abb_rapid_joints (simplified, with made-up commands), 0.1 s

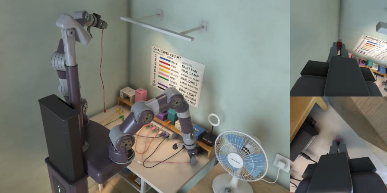R joints 23 40 20 100 -32 6 45, 457 -372 15, 20 -15 -97, -59 -80 0, 11. L joints 28 -19 -5 87 12 53 -19, 378 317 675, 87 28 -42, 26 -96 -11, 15. Torso joints 661. Base. Camera -642 -956 1154, 64 57 -51, 69 -73 4
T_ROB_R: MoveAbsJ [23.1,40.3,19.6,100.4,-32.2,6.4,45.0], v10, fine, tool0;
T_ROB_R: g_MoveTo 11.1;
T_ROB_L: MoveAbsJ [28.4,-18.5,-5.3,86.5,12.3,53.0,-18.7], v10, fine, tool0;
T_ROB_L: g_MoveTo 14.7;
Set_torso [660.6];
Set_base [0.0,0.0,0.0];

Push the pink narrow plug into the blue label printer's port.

T_ROB_R: MoveAbsJ [23.0,39.0,18.1,102.7,-30.6,6.6,43.5], v100, fine, tool0;
T_ROB_R: g_MoveTo 0.0;
T_ROB_L: MoveAbsJ [28.6,-18.5,-5.3,86.5,12.5,53.1,-18.8], v10, fine, tool0;
T_ROB_L: g_MoveTo 0.0;
Set_base [0.2,0.0,0.0];
